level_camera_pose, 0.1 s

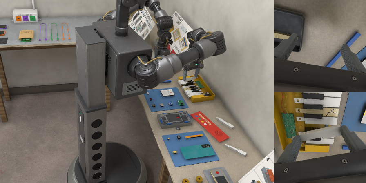R 410 982 1500, 0 100 0, -85 0 -52, 85. L 229 986 1643, 0 100 -1, 53 0 -85, 94. Base. Camera 1071, 5 60 80, 100 -8 0
R603745625500600500415500448085 L557746661500600499553500415094 B500500500

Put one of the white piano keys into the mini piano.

R602750627500600501405500470083
